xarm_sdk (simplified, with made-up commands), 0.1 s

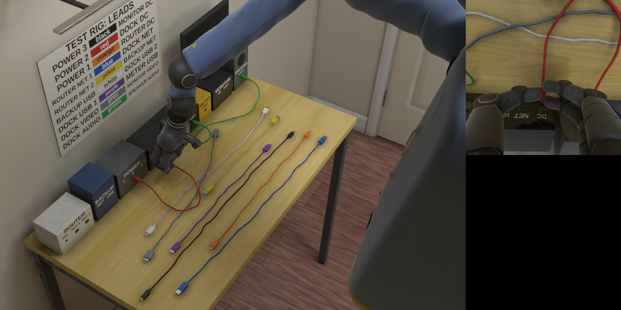R 879 -215 45, 22 3 -97, -2 100 3, 1, tips 0 -14 159, 15 7 161, -15 12 161. Base. Camera -13 810 1370, 39 -61 -69, -84 -55 0
arm.set_servo_cartesian([879.0, -214.8, 45.0, 178.3, 13.0, -179.2])
arm.set_gripper_position(8)
arm.move_thumb(0.0, -14.5, 158.8)
arm.move_index(15.2, 7.4, 161.2)
arm.move_middle(-15.2, 11.6, 161.0)
base.move(0.0, 0.0, 0.0)

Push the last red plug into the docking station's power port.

arm.set_servo_cartesian([883.2, -214.7, 44.7, 178.1, 13.2, -179.2])
arm.set_gripper_position(0)
arm.move_thumb(0.0, -7.5, 154.8)
arm.move_index(15.2, 0.5, 157.1)
arm.move_middle(-15.2, 4.8, 157.7)
